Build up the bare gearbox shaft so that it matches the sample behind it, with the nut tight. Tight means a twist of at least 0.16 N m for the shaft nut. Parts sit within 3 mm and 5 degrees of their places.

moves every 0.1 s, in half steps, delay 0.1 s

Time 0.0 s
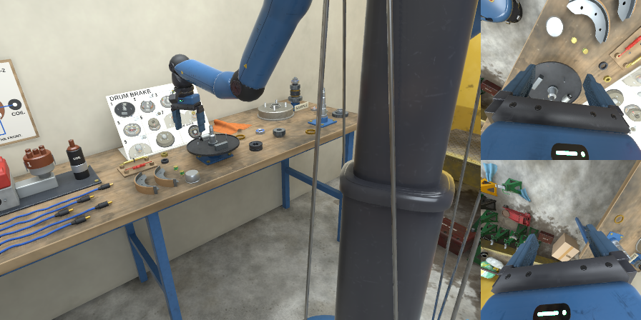C525 R628556547500600500411500545094e629522471 L445597536501600500411501545094e500546480

hold
R509502497501504499500
R524504493504512499500
R548508487509522497500
R575514480513534496500
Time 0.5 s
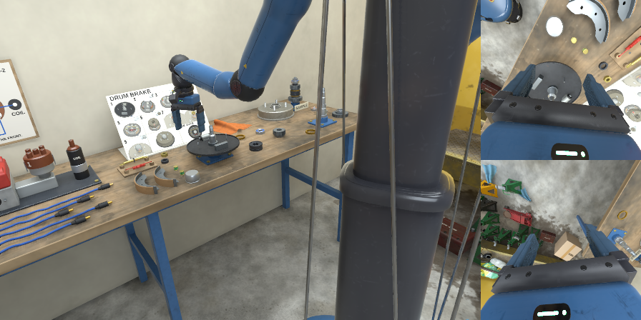C525 R631557546501600502414500551094e630523470 L444597537501600500411501545094e500546480

R591520476516542496500
R599520473518546496500
R602520473518548496500
R602520473520548497500
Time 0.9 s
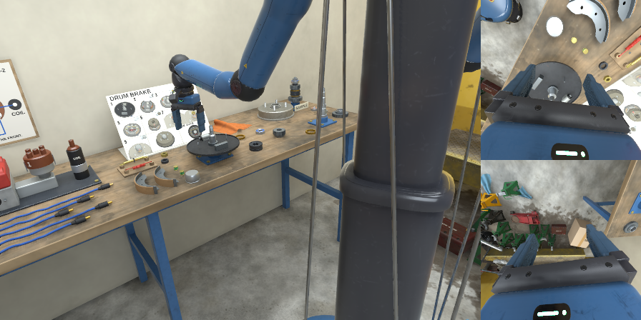C525 R652561541507599514435494575094e638533461 L445597536501600500411501545094e500546480

R601520469521546499500
R600520465520546500500
R598520461521548502500
R596520455521550502500
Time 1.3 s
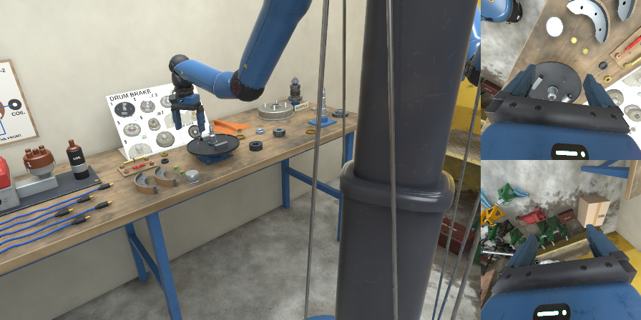C525 R674565534514596525466481592094e645541450 L445597537501600500411501545094e500546480

R593522449520548503500
R590522446521546505500
R589520442520546506500
R586520439520548506500
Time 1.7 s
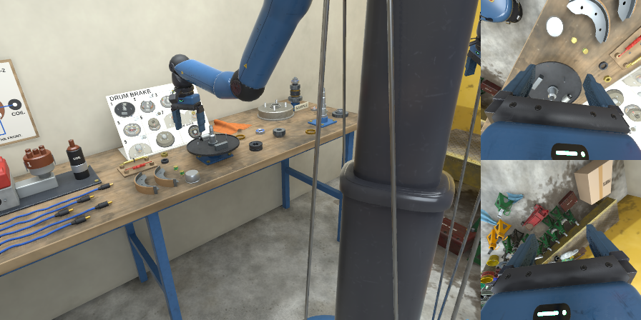C525 R695570522522591534502465594094e650548438 L445597536501600500411501545094e500546480

R583520436520548506500
R580522431521546507500
R578522428521546510500
R575522425521548510500
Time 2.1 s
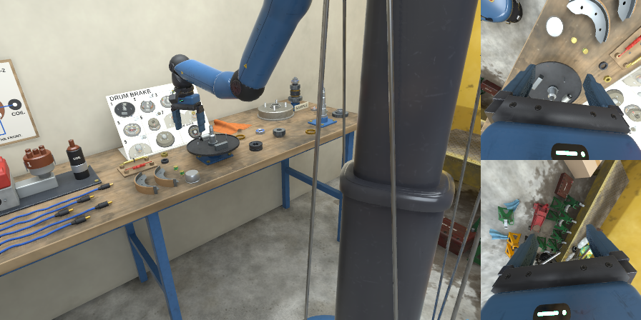C525 R713575507529587539536452580094e652553426 L445597537501600500411501545094e500546480

R571522421522548512500
R565522418521546513500
R561522416520546514500
R558522413521546516500
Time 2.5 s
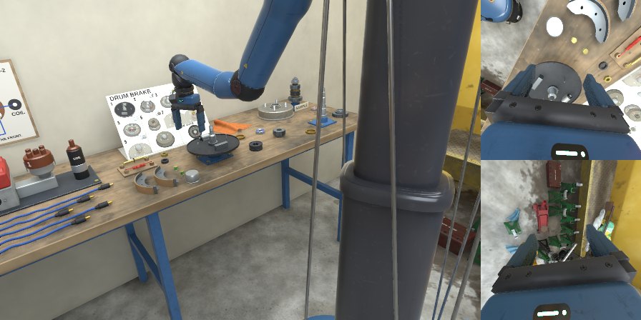C525 R728580489535584541566446552094e651556415 L445597536501600500411501545094e500546480

R552522410521546516500
R550522407522546517500
R545524406522544520500
R541524404522544520500
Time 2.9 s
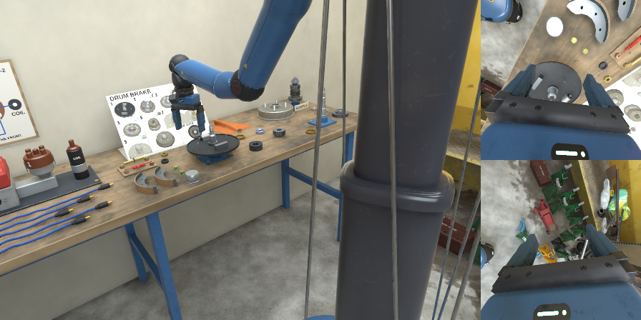C525 R740585469539582543586451516094e649558407 L445597536501600500411501545094e500546480

R536524402522546523500
R529524400522546526500
R524526399522546526500
R521526399521544527500
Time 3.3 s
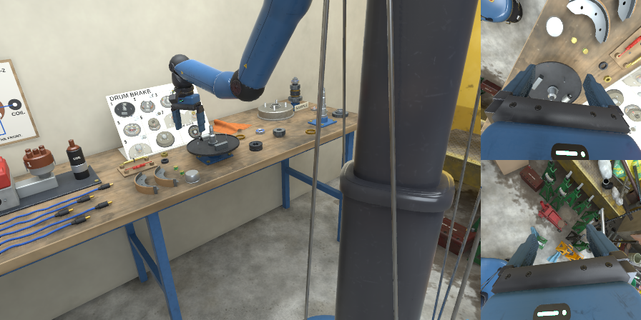C525 R747590447539581544592468477094e648558402 L445597536501600500411501545094e500546480

R519524401521542527500
R516522407521542527500
R514518425517534523500
R511512448510524516500
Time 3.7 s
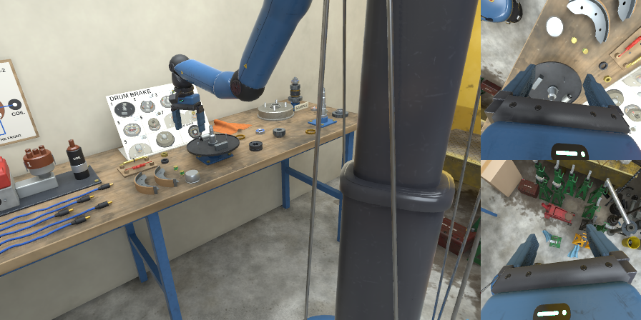C525 R750596426536582545583494445094e649558397 L445597536501600500411501545094e500546480

R506508472504514507500
R502502490
hold
R500500500500500500500
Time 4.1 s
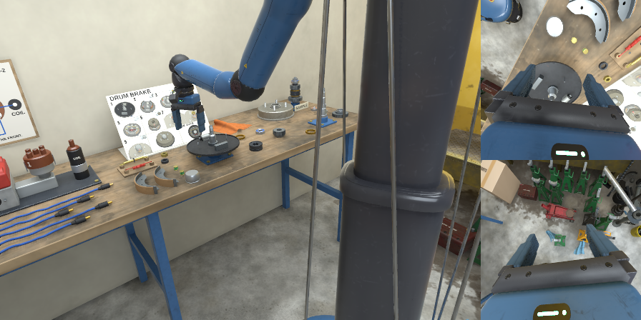C525 R751597421536582545578500438094e651558396 L445597536501600500411501545094e500546480

hold
hold
B501500502
B504501507
